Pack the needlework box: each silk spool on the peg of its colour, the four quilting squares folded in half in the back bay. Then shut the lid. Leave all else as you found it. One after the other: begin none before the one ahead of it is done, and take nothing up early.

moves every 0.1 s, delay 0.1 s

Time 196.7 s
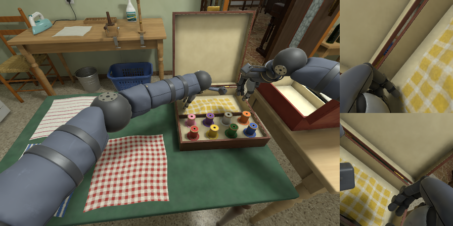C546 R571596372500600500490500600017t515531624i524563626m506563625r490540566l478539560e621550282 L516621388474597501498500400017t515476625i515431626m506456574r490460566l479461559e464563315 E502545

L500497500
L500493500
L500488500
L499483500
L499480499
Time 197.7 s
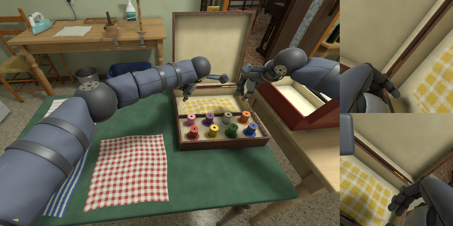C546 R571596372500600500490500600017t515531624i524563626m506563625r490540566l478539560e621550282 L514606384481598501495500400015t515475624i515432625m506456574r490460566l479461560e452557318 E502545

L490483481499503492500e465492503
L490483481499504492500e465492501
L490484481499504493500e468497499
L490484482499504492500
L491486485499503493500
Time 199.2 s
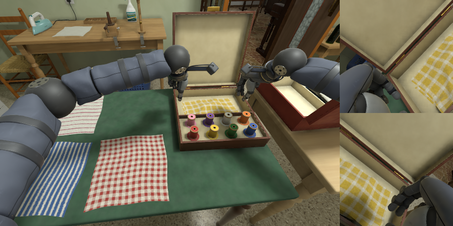C546 R572596372500600500490500600017t515531624i524563626m506563625r490540566l478539560e621550282 L510597373496600496486496401009t515470624i515436625m506456574r490460566l479461560e434555318 E502545

L514515514496501506500t501495499i501505499m500500499r500500499l500500499
L514515514495501506500t500498500i500503500m500501500r499500500l500499500
L514515514495500506500t500497499i500504499m500500499
L513516513496500505500t500491497i501510497m500500497r500499498l500500498
L509517509498500503500t500499500i500501500m500499500r501500500l500501500
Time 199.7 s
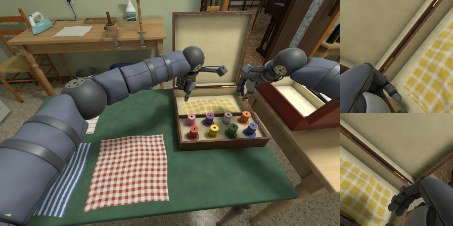C546 R571596372500600500490500600017t515531624i524563626m506563625r490540566l478539560e621550282 L518605380485598487486485402000t515464623i516443624m506457573r490460565l479460559e453556318 E502545

L504518505t501496499i501504499m500500499r500500499l500500499
L501518502t501491498i501508497m500500497r500500497l501500498
L500519501t499504502i499495502m500500502r500500501l500500501
L501518501m500500502
L500516500t499507502i499493502r500500502l500500502
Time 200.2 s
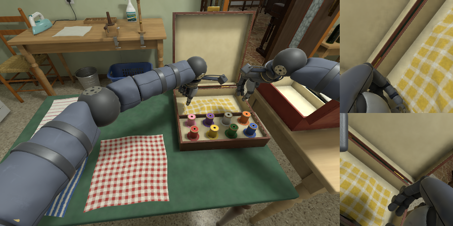C546 R571596372500600500490500600017t515531624i524563626m506563625r490540566l478539560e621550282 L519615382485598487486484402001t515464624i516441625m506457573r490460565l478461559e457561317 E502545

L500513500m500500501r500500501
L500510500
L500508500e501500500
L500506500
L500504500
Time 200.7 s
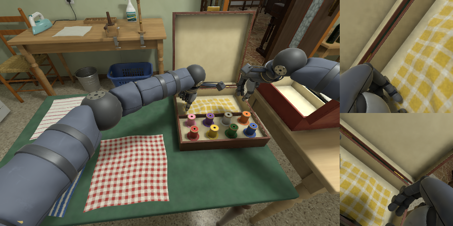C546 R571596372500600500490500600017t515531624i524563626m506563625r490540566l478539560e621550282 L519621382485598487486485402004t515467624i516439625m506456574r490460566l478461559e458563316 E502545

L500504499
L500502497
L501500496
L502500495
L502500494
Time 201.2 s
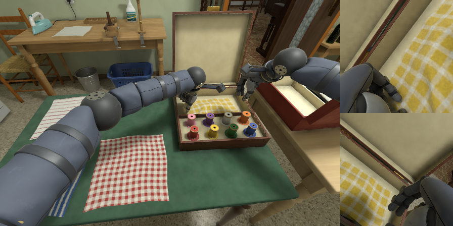C546 R572596372500600500490500600017t515531624i524563626m506563625r490540566l478539560e621550282 L520622380485598487486485402004t515467624i516440625m506456574r490460566l478461559e457564316 E502545

L502500494
L502500494
L502500494
L501499495
L500497497
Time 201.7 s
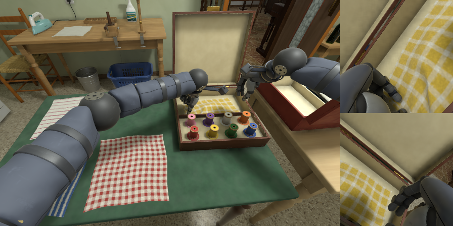C546 R571596372500600500490500600017t515531624i524563626m506563625r490540566l478539560e621550282 L521622377485598487486485402004t515467624i516439625m506456574r490460566l478461559e456564316 E502545

L500494498
L499491499
L499489500
L499490500
L499493500
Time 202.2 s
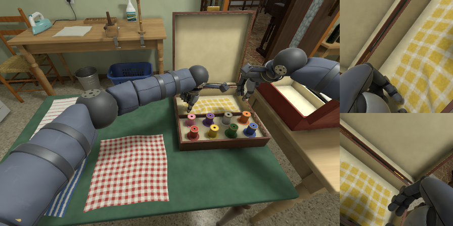C546 R571596372500600500490500600017t515531624i524563626m506563625r490540566l478539560e621550282 L520617377485598487486485402004t515467624i516439625m506456574r490460566l478461559e455562317 E502545

L499496500
hold
hold
hold
L500502500
L500505499
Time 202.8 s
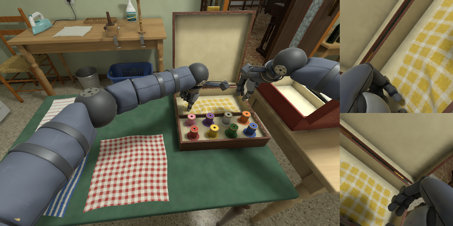C546 R571596372500600500490500600017t515531624i524563626m506563625r490540566l478539560e621550282 L520616377485598487486485402004t515467624i516439625m506456574r490460566l478461559e454562317 E502545

L500508498
L500509498
L500508499
L500507499
L500505499
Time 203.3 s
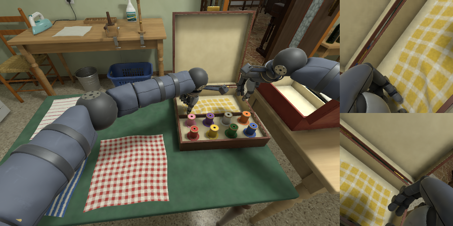C546 R571596372500600500490500600017t515531624i524563626m506563625r490540566l478539560e621550282 L520621376485598487486485402004t515467624i516439625m506456574r490460566l478461559e454564317 E502545

L500503500
L500501502
L499500504
L499500505
L499500506
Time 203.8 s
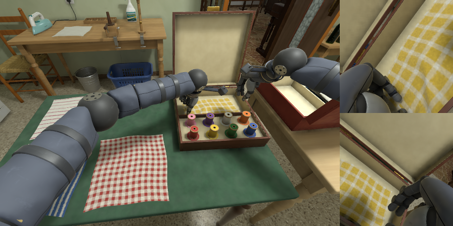C546 R571596372500600500490500600017t515531624i524563626m506563625r490540566l478539560e621550282 L520622378485598487486485402004t515467624i516440625m506456574r490460566l478461559e455565316 E502545

L499500506
L498500506
L498500506
L498500507i499499500
L498500507
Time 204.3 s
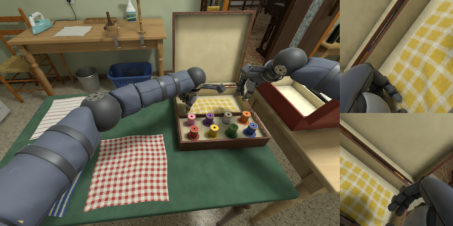C546 R571596372500600500490500600017t515531624i524563626m506563625r490540566l478539560e621550282 L519622381485598487486485402004t515467624i516440625m506456574r490460566l478461559e457564316 E502545

L498500506i499498500
L499500506
L499499505
L498497504
L496494504i500500501
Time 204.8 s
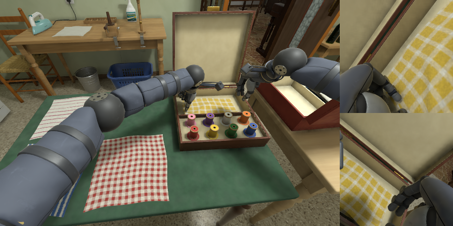C546 R571596372500600500490500600017t515531624i524563626m506563625r490540566l478539560e621550282 L518621384485598487486485402005t515467624i515438625m506456574r490460566l478461559e459564316 E502545

L495490503i500501500
L495488503i500501500
L495488502
L496489502
L496490503
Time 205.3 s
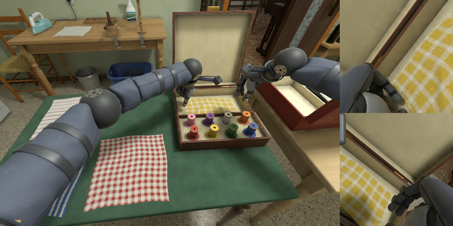C546 R571596372500600500490500600017t515531624i524563626m506563625r490540566l478539560e621550282 L516615386485598487486485402004t515467624i515439626m506456574r490460566l478461559e457561317 E502545

L497492502
L498496501
hold
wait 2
Lt504498500i500497500m500500501
Lt528487496i499475501m499498517r500501505l500500501
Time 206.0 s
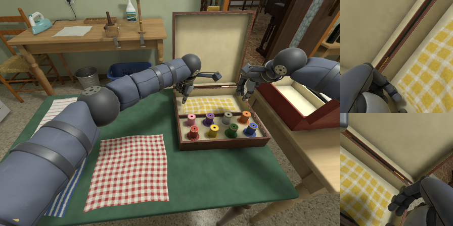C546 R571596372500600500490500600017t515531624i524563626m506563625r490540566l478539560e621550282 L515613386485598487486485402004t515467624i515439626m506456574r490460566l478461559e457560317 E502545

Lt545470484i501447493m497473544r498491535l499500516
Lt543454469i509431476m496421543r493448553l493478540
Lt519448459i510447473m497402512r493404528l483434535
Lt495457464i508476483m501422480r495414498l482420506
Lt489478482i504484487r499454482l487447488
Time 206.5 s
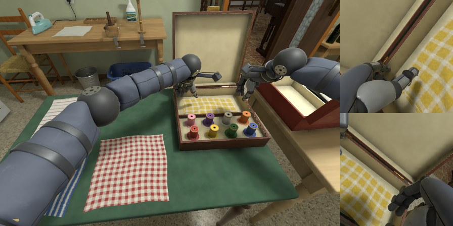C546 R572596372500600500490500600017t515531624i524563626m506563625r490540566l478539560e621550282 L515614386485598486486484402024t569412586i522371611m502374623r483386618l466416605e457561317 E502545

Lt492494497i500498498m501483486r500491494
Lt498508507i494522517m499507502r500502501l499500499
Lt494521512i492556527m499558508r501540513l502519510
Lt484534511i494571519m500590479r505582493l511560507
Lt471542500i498564504m502575456r506581458l516571481
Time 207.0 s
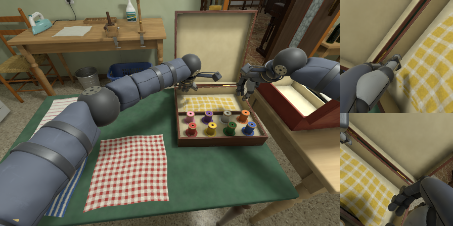C546 R571596372500600500490500600017t515531624i524563626m506563625r490540566l478539560e621550281 L515613386485598486486484402000t554413587i517401626m504402625r485394619l461397599e457560317 E502545

Lt473535494i501534497m502532458r504545447l514551460
Lt481523493i500508498m501506481l510518468
Lt492509496i500502499m500502493l503503487
Lt496502497i500503499m500500495l501501494
L501500501502501500500t498501499i500501500l500500496e499497501
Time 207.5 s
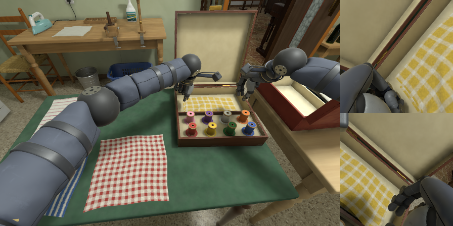C546 R571596372500600500490500600017t515531624i524563626m506563625r490540566l478539560e621550282 L515613386485598487486485402000t523455582i517451625m506457577r490460567l478462564e457560317 E502545

L503500503505501498500t499501499l500499497
L505499506509501496500t499500498i500501500
L507500508513501494500t499500499i500501500
L508500508514501494500
L508501509514502494500
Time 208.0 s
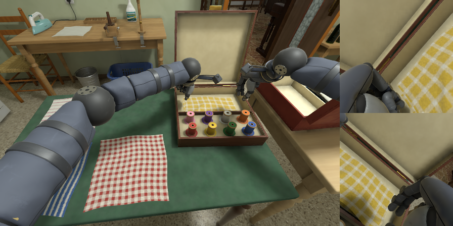C546 R571596372500600500490500600017t515531624i524563626m506563625r490540566l478539560e621550282 L518613390491600503484501401000t522456581i517453624m506456574r490460567l478461560e452561317 E502545

L508501509515502493500
L508501509515501493500
L508501509514501493500
L508502509514502494500
L507503508511502496500e500506499
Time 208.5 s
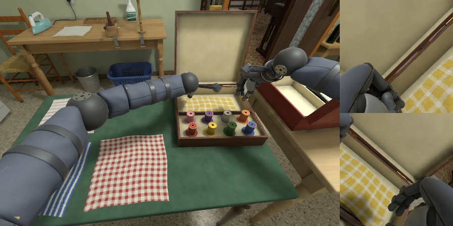C546 R572596372500600500490500600017t515531624i524563626m506563625r490540566l478539560e621550282 L523614396503596529483529406000t521456581i517452624m506456574r490460567l478461560e447567317 E502545

L506507507506501497500
L505509507
L504511507
L504510506
L503509505
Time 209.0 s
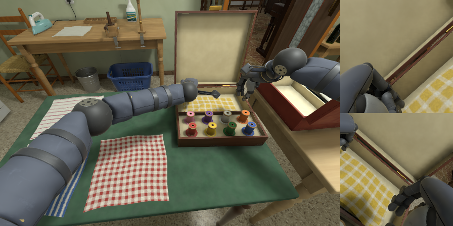C546 R571596372500600500490500600017t515531624i524563626m506563625r490540566l478539560e621550282 L526618400507593536483537409000t521456581i517452624m506456574r490460567l478461560e452570316 E502545

L501508503
L501506501
L500506500
L499506500
L500504500
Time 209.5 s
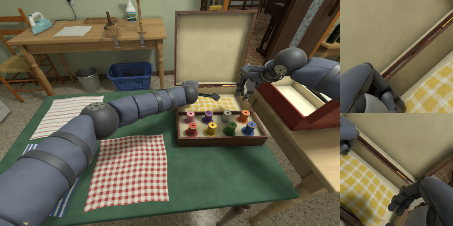C546 R571596372500600500490500600017t515531624i524563626m506563625r490540566l478539560e621550282 L527622402507593537483537409000t521456581i517452624m506456574r490460567l478461560e454572315 E502545

L500501499
L500500496
L500500495
L500500495
L500500494
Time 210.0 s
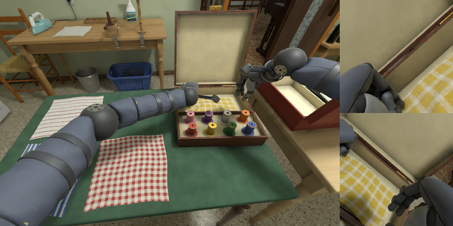C546 R571596372500600500490500600017t515531624i524563626m506563625r490540566l478539560e621550282 L527623400507593537483537409000t521456581i517452625m506456574r490460567l478461560e453572315 E502545

L500500494
L500500494
L500498495
L499495497
L498490498
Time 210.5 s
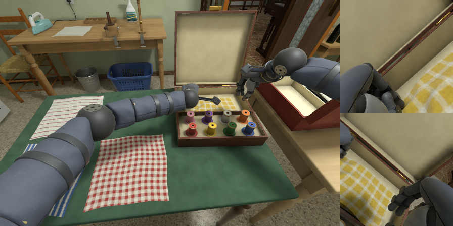C546 R571596372500600500490500600017t515531624i524563626m506563625r490540566l478539560e621550282 L527622397507593537483537409000t521456581i517452625m506456574r490460567l478461560e450572315 E502545

L498487498e495490503
L499485498
L498484497
L494482495498500501500
L488481491495500501500
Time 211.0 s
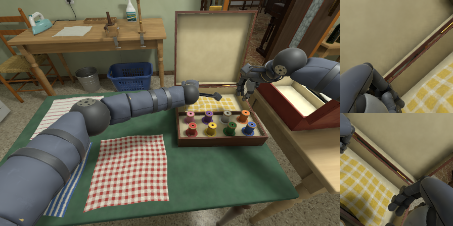C546 R571596372500600500490500600017t515531624i524563626m506563625r490540566l478539560e621550282 L526615396507593536483537409000t521456581i517452625m506456574r490460567l478461560e447568317 E502545

L484479488494500501500
L482479486493500501500
L481479485492500502500e480483502
L481479486492500502500e480480501
L484480487493500501500e483485500
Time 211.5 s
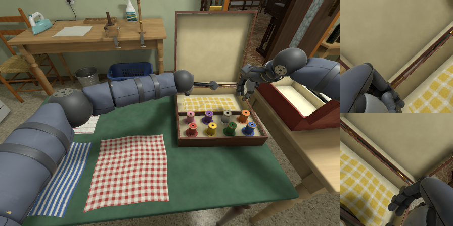C546 R572596372500600500490500600017t515531624i524563626m506563625r490540566l478539560e621550282 L516604388504597525482525405000t521456581i517452625m506456574r490460567l478461560e435559318 E502545

L487484489494500501500e486489499
L491490493495500501500
hold
L499499499
hold
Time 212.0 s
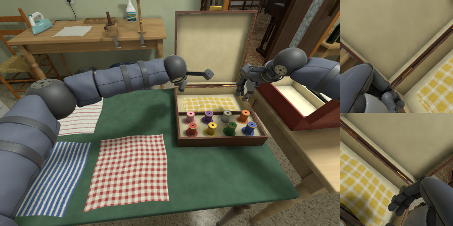C546 R572596372500600500490500600017t515531624i524563626m506563625r490540566l478539560e621550282 L511598384503598517482517403000t521456581i517452625m506456574r490460567l478461560e431556318 E502545

L500500500
B496500500
B483500500
B468500500
B457500499
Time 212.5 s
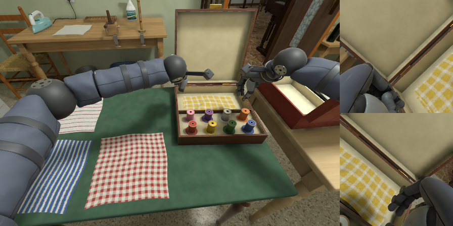C546 R571597371500600499490501600017t515531624i524563626m506563625r490540566l478539560e620550279 L511599383503599516482516403000t521456581i517452625m506456574r490460567l478461560e431556315 E502545

B456500499
B462500499
B477500500
hold
hold
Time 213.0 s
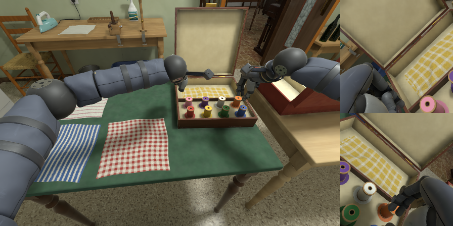C545 R572596372500600501490499600017t515531624i524563626m506563625r490540566l478539560e621550282 L512598384503598517482518403000t521456581i517452625m506456574r490460567l478461560e431556319 E502545

hold
hold
hold
hold
hold
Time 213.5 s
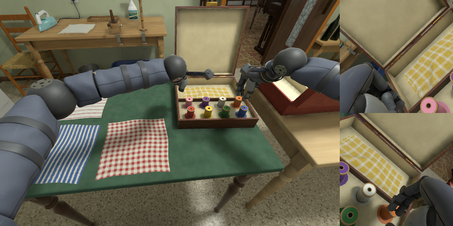C546 R571596372500600500490500600017t515531624i524563626m506563625r490540566l478539560e621550282 L511598384503598517482517403000t521456581i517452625m506456574r490460567l478461560e431556318 E502545

hold
hold
hold
Lt500500501i500498501
Lt499501515i498485503
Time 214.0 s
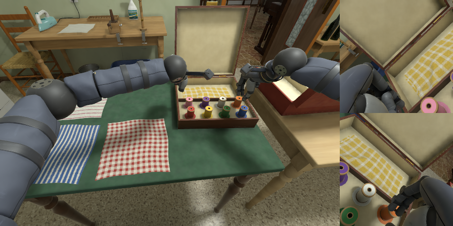C546 R571596372500600500490500600017t515531624i524563626m506563625r490540566l478539560e621550282 L511598384503598517482517403000t521456581i517451625m506456574r490460567l478461560e431556318 E502545

Lt497517537i498466504
Lt495545540i498455500l501500500
Lt496549525i500459496
Lt497536506
Lt499518498i500485496
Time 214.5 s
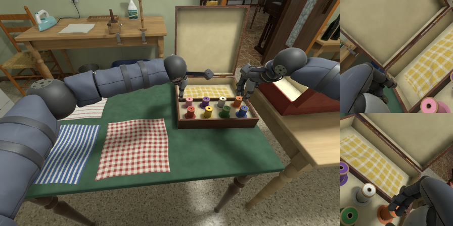C546 R571596372500600500490500600017t515531624i524563626m506563625r490540566l478539560e621550282 L511598384503599517482517403060t516505625i515403626m506456574r490460567l478461560e431556318 E502545

hold
hold
hold
Rt500499501i500501501
Rt499491502i499511502m499493494
Rt500477503i498526502m499482478
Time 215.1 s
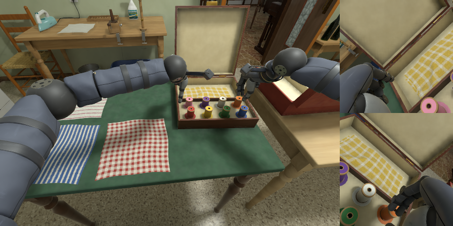C546 R571596372500600500490500600021t515528625i523567627m506561623r490540566l478539560e621550282 L511598384503599517482517403071t515512623i515396624m506456574r490460567l479461560e431556318 E502545

Rt500466500i493534499m500481461
Rt501468497i494529496m501491461
Rt500480496i494516496m501499478
Rm500500492
Rm500500495
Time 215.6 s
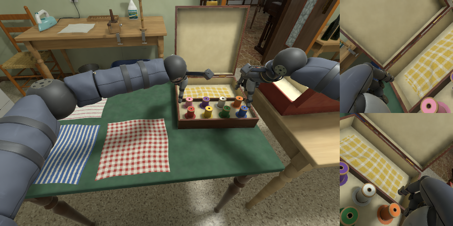C546 R571596372500600500490500600070t515489623i515604624m506543578r490540566l478539560e621550282 L511598384503599517482517403071t515512623i515396624m506456574r490460567l479461560e431556318 E502545

hold
R498500499t500507501i500493501m500501498 L498500499t500493501i500508501
R493500497t500511501i500488501 L494500496t500489501i500512501
R486500495t500514501i500489500 L487500492499499500500t500486501i500511500
R477500492t500512500i500494499 L478500488498499500500t500487500i500507499
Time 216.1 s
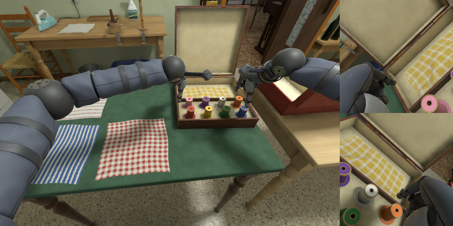C546 R568596371500600500490500600053t515499624i515591626m506544574r490540566l478539560e620550282 L509598382503599516483517403053t516501624i515409626m506456574r490460567l479461560e428556317 E502545

R470500489500499500500t500512500i500492499 L472500484498499500500t500487500i500509499
R466500488t500513500i500489500 L468500481498499500500t500487500i500512500
R465500487500499500500t500512500i500489500 L467500480497499501500t500488500i500512500e467496490
R464500487t500500499i500499500 L467500480497499501500t500499500i500502500
R464500487t501506499i501493499m500500499r500500499l500500499 L468500480497499500500t500494499i501506499m500501499r500500498l500500498
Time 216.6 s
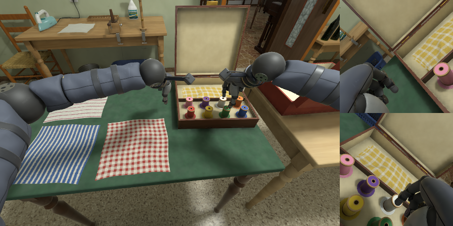C546 R551596364500600500489500599031t515516624i515579626m506544574r490540566l478539560e616550288 L492598372502599513484513402029t515484624i515422625m506456574r490460567l479461560e411555312 E502545

R464500487500499500500t500502500i500495500m500499500r499500500l501500500 L467500480497499500500t500498500i500504500m500501500r500500499l501500500
R464500487m500499500r500500501 L467500480497499501500t500497500
R465500487t500501500i500498500r500500501 L467500481497499501500t500498500i500502500
R465501487t501511498i501489498m500501498r500500498l500501498 L467500481497498501500t500490499i500510499m500500498r500500498l500500498e471497481
R464501487499499500500t500501500i500498500m500501500r500500499l500501500 L467500480497498500500t500499500i500502500m500499500r500500501l499500500e471495479
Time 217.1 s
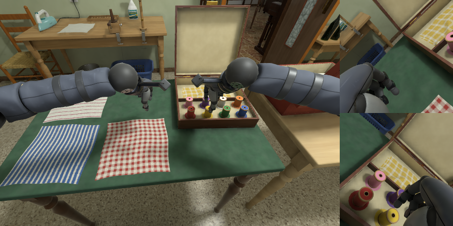C546 R531597357500600500488500599021t516521624i516571625m506543574r490540566l479539559e607550296 L474598361501600508487508401020t515478624i516429625m506457574r490460565l479461559e394556303 E502545

R464500487t500508499i500492499m500500499r500500498l500500499 L467500480497499500500i500498500r500500501
R465500487500499500500t499497501i499505501m500500501r500500501l500499501 L467500480497499501500l500500501
R465500487 L467500481498499501500m500500501
R465501487500499501500l500500501 L468501481498499500500
R465501487 L468501480497499500500
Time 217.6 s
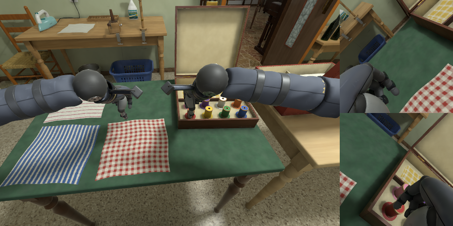C546 R512597350500600500486500599022t515521624i515573625m506544574r490540566l479539559e594549305 L456599350501600504489504401023t515480624i516427625m506456574r490460566l478461560e379555289 E502545

R466502487500499500500t500499500 L468501480497499501500
R469505486 L471504480498499501500
R475510486 L477509479498499500500
R480515487 L482514479
R486520487 L487517479
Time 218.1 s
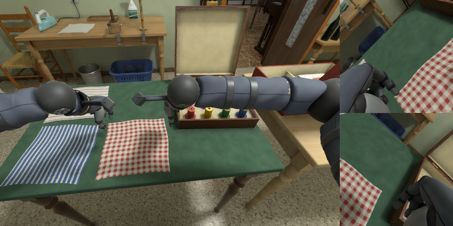C546 R496601343500600500485500599023t515521624i515573626m506544574r490540566l478539560e581551310 L441602339500600500491500400023t515480624i516427625m506456575r490460566l478461560e369555273 E502545

R490522488 L491520481
R493523490 L493521486
R495523494 L495521491
R497522497 L498521495
R500521499 L500521498e502503502
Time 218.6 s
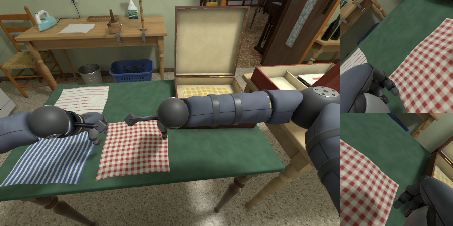C546 R492614339500600500485500599023t515521624i515573626m506544574r490540566l478539560e577558311 L438614332500600500491500400023t515480624i516427625m506456575r490460566l478461560e366558266 E502545

R501519500 L501520500
R501516500 L500516501
R500511500 L500511500
R500506500 L500506500
L500502500
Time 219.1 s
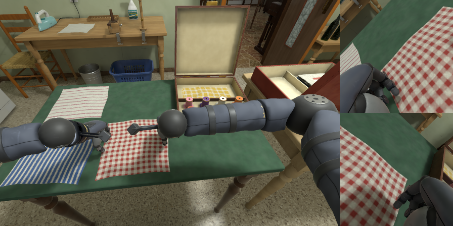C546 R493621339500600500485500599023t515521624i515573626m506544574r490540566l478539560e577562311 L438621332500600500491500400023t515480624i516427625m506456575r490460566l478461560e366559267 E502545

hold
R500500500
hold
L500501500
R500502500 L500502500
R500504501 L501503501
R500505501 L501505501
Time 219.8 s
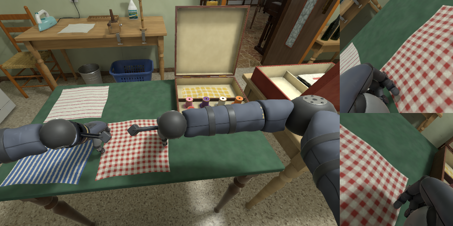C546 R492622339500600500485500599023t515521624i515573626m506544574r490540566l478539560e577562311 L438622333500600500491500400023t515480624i516427625m506456575r490460566l478461560e366560267 E502545

R500505501 L501506501
R500505501 L501505501
R500504501 L500504501
R500503500 L500503500
hold
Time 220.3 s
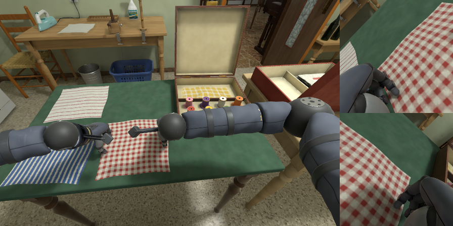C546 R492624339500600500485500599023t515521624i515573626m506544574r490540566l478539560e577564311 L438624333500600500491500400023t515480624i516427625m506456575r490460566l478461560e367561268 E502545

Li499499500
hold
R500501500
Li500500501
Rt500504500i500494500 Lt500496500i500504500
L499502500i500504500
Rt500504500i500494500 Lt500496500i500505500
Rt500504500i500493499 Lt500496500i500505500
Ri500493499 Lt500496500i500506500
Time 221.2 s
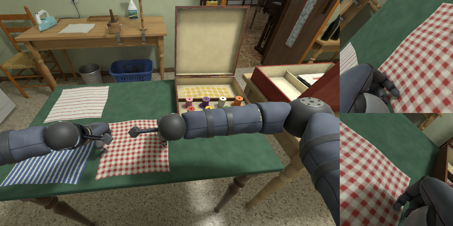C546 R492624340500600500485499599016t515525624i515569626m506544574r490540566l478539560e576564311 L438624333500600501490501400017t515475624i515429626m506456574r490460566l478461560e367561268 E502545

Rt500503500i500494500 Lt500496500i500506500
Rt500504500i500495500 Lt500496500i500507499
Rt500504500i500495500 Lt500496500i501508499
Rt500504500i501494500 Lt500496500i501508499
Rt500504500i501494500
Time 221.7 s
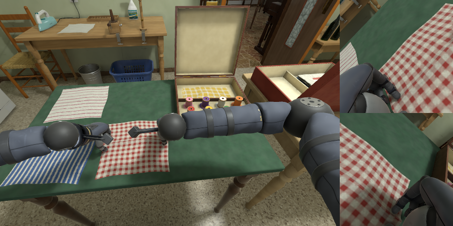C546 R492624340500600500485500599007t515530624i515561626m506544574r490540566l478539560e576564311 L438624333500600501491501400009t515470624i516437625m506456574r490460566l478461560e367561268 E502545

Rt500504500i501493499 Lt500496500i500505500
Rt500504500i501492499 Lt500495500i500504500
Rt500504500 Li501505500
Rt500505500i501495500 Lt500494500i501506500
Rt500505500i500496500 Lt500493500i501507500
